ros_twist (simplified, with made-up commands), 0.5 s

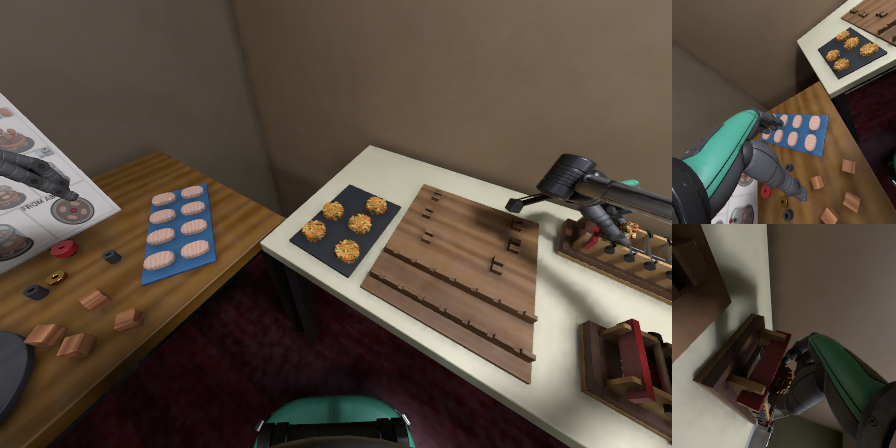R 427 -601 78, -57 -64 -52, 75 -66 0, 33, tips 15 12 124, 15 78 126, 6 44 66, -10 42 58, -22 41 53. L 346 394 220, 0 -1 -100, -90 43 0, 96, tips 15 12 123, 21 -106 124, 4 -106 125, -13 -107 122, -28 -104 102. Base. Camera 143 -3 424, 67 -2 -74, -3 -100 0

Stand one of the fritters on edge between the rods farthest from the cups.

right_twist: {linear: {x: 0.000, y: 0.000, z: 0.000}, angular: {x: 0.00, y: 0.00, z: 0.00}}
right_gripper: {position: 0.040}
right_thumb: {thumb_x: 0.000, thumb_y: -0.014, thumb_z: 0.000}
right_index: {index_x: 0.000, index_y: 0.014, index_z: 0.000}
right_middle: {middle_x: 0.000, middle_y: 0.000, middle_z: 0.000}
right_ring: {ring_x: 0.000, ring_y: 0.000, ring_z: 0.000}
right_little: {little_x: 0.000, little_y: 0.000, little_z: 0.000}
left_twist: {linear: {x: 0.000, y: 0.000, z: 0.000}, angular: {x: 0.00, y: 0.00, z: 0.00}}
left_gripper: {position: 0.096}
left_thumb: {thumb_x: 0.000, thumb_y: 0.000, thumb_z: 0.000}
left_index: {index_x: 0.000, index_y: 0.000, index_z: 0.000}
left_middle: {middle_x: 0.000, middle_y: 0.000, middle_z: 0.000}
left_ring: {ring_x: 0.000, ring_y: 0.000, ring_z: 0.000}
left_little: {little_x: 0.000, little_y: 0.000, little_z: 0.000}
cmd_vel: {linear: {x: 0.000, y: 0.000}, angular: {z: 0.000}}
